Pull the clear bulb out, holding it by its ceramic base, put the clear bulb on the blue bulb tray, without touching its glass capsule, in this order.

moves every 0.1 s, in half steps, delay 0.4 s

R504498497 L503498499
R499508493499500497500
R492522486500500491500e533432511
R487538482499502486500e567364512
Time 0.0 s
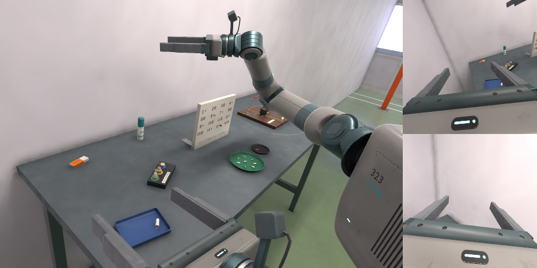C526 R473529461401512505504498600128e586571508 L484572328430514570571512569128e551639251

R487552474499502481500e579314502
R490560469498502478500e564308487
R488564464499500477460e539326476
R490582451498500471460e506346464
R495602438496500466460
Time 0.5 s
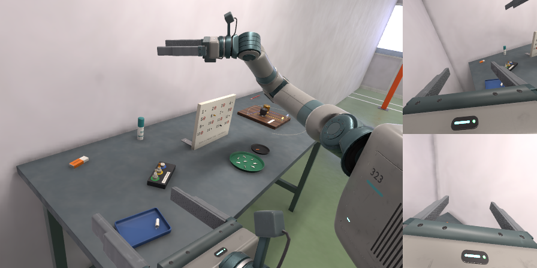C526 R471534459402518505505498600128e593556509 L484572328430515570571512569128e551639252

R506620423495502459460
R515626415496502457460 L502498496
R524628411496502457474
R531628410495502456500e417412436
R538630411496502454500e411422433
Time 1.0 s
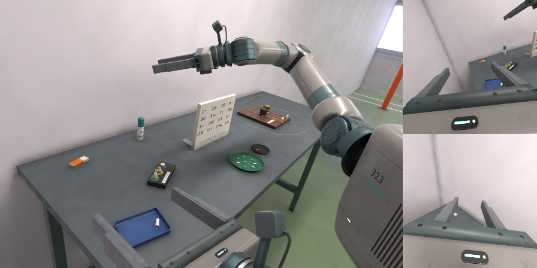C526 R469553448408539506506499600034e595526503 L484572328430515569571512569128e551639252

R542628411496502454500
R546628413497502452500
R546628416495502451500
R544624424493502450500e399462419
R539620434494502449500e400478424
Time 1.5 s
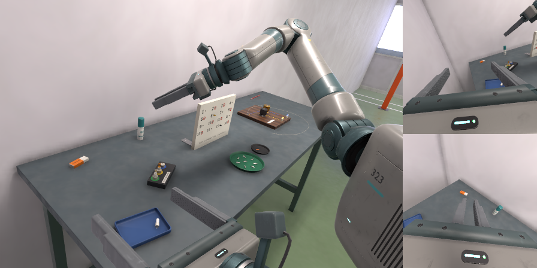C526 R474576433422562506508499600022e580508490 L484572328430515569571512569128e551639252

R530604450494502453500e410500443
R520584463495502459500e423522466
R513560477496502470500e442530484
R507542488
R505524496
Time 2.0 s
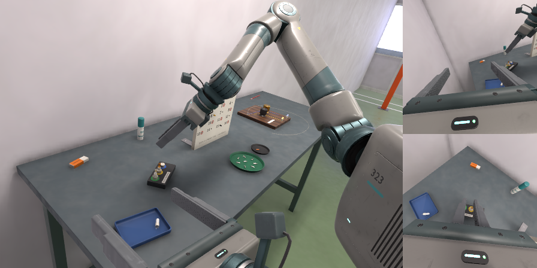C526 R482600419446584506510500600022e561500475 L484572328430515569571512569128e551639252

hold
hold
hold
hold
hold
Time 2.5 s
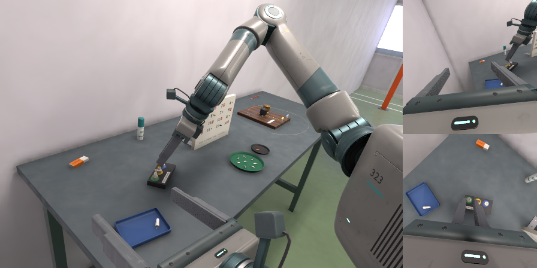C526 R483609417458591504511500599022e553504474 L484572328430515570571512569128e551639252

hold
R504496497
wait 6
R501508498
R500520500
R498534499
R498544499
R496550498
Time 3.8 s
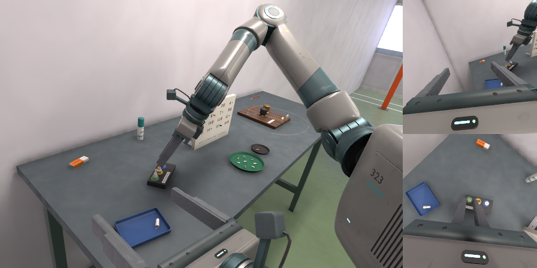C526 R483609416458591504510500599022e553504474 L484572328430515570571512569128e551639252

R498552499
R498546499
R498538499
R500528500
R500518500
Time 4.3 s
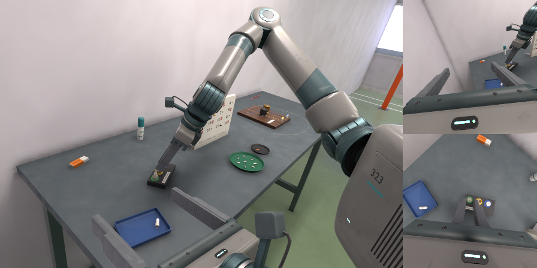C526 R482618416458591504511500599022e548508473 L484572328430515570571512569128e551639252

hold
hold
hold
hold
R501498498500500500492
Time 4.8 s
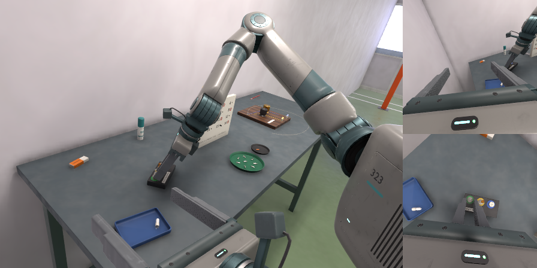C526 R482623417458591504511500599022e545511472 L484572328430515570571512569128e551639252

hold
R501498498500500500494
hold
R503498499500500500497
Re496506500
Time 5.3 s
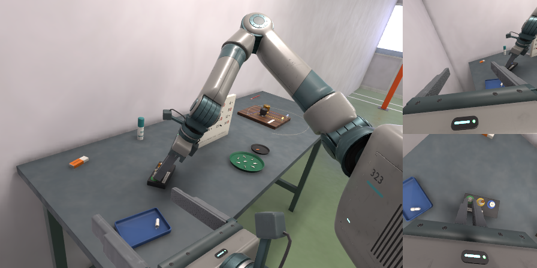C526 R482624417458591504511500599014e545512472 L484572328430515570571512569128e551639252

R503496499500500500497
R503494499500500500497
R501490498500500500497
R501486498502500501497
R501482498502500501497
R501480498502500501497
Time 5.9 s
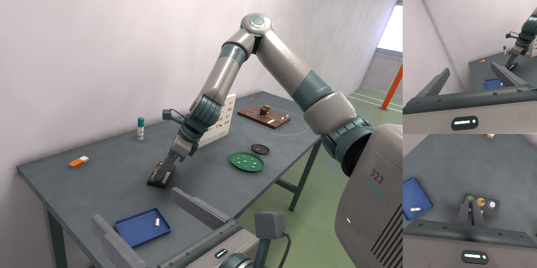C526 R482624417458591504510500599009e545512473 L484572328430515570571512569128e551639251

R501478498500500500497
R503474499500500500497
R503468499500500500497
R503460499500500500497
R503460499500500500497
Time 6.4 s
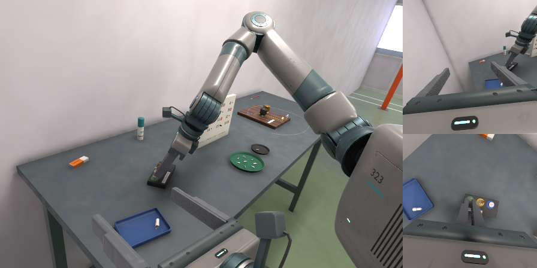C526 R482621417458591505510500599009e546510472 L485572328430515570571512569128e551639252

R503466499500500500497
R501476498500500500497
R501484498502500501497
R501492498502500501497
R503496499500500500497
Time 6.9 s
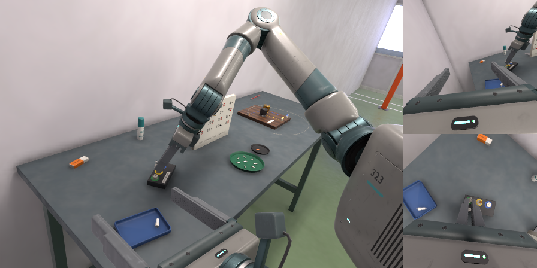C526 R482614417458591504510500599009e550506473 L484572328430514570571512569128e551639252

R503498499500500500497
R503498499500500500497
hold
R503496495498504499497e496506503
R501492489493510496497e496504500
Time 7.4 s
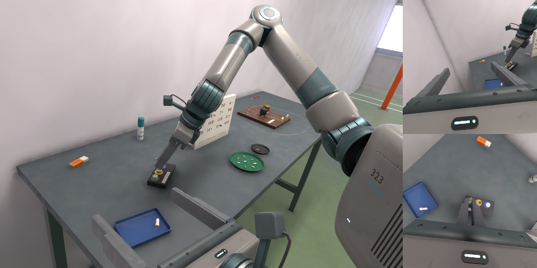C526 R482613417458591505510500599009e550505472 L484572328430515570571512569128e551639252

R502488480487518491500
R499482472480528487500
R501480462476534482500
R500478454474538481500
R500480450472540480500
R500482447471540482500
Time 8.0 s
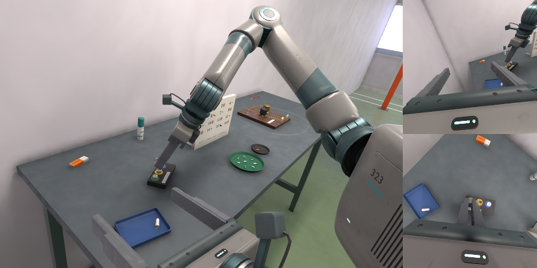C526 R482612415462592503518505598009e550505472 L484572328430515570571512569128e551639252

R500484445471540482500
R500486443471540482500
R499488440472540480500
R497490439470540479497
R497492439470540479497
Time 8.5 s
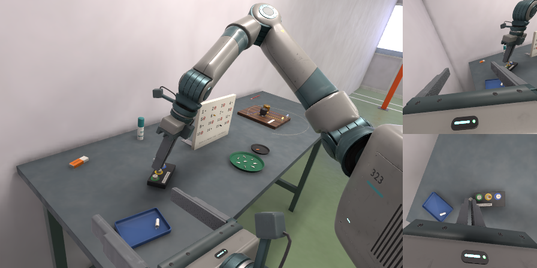C526 R481609407473596495542517589009e547505468 L484572328430515570571512569128e551639252

R498494437470540479497
R498496437472540480497
R496500436472540480497
R495502438471540482500
R497506439471542482497
